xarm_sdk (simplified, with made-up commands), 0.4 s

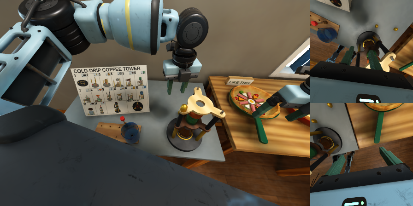R 484 -300 1042, 0 0 -100, 24 -97 0, 104. L 469 50 1063, -1 0 -100, 47 -88 -1, 44. Base. Head 20 52. Camera 161 27 1356, 58 21 -78, 34 -94 0
right.set_servo_cartesian([483.6, -299.8, 1041.7, -180.0, 0.1, 13.8])
right.set_gripper_position(804)
left.set_servo_cartesian([468.6, 49.9, 1062.5, -179.6, 0.2, 28.2])
left.set_gripper_position(339)
base.move(0.0, 0.0, 0.0)
head.move(20.2, 51.6)

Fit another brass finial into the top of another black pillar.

right.set_servo_cartesian([483.2, -300.3, 1041.9, -179.9, 0.0, 13.7])
left.set_servo_cartesian([531.5, 42.3, 992.3, -180.0, 0.1, 29.1])
base.move(0.2, -0.2, 0.0)
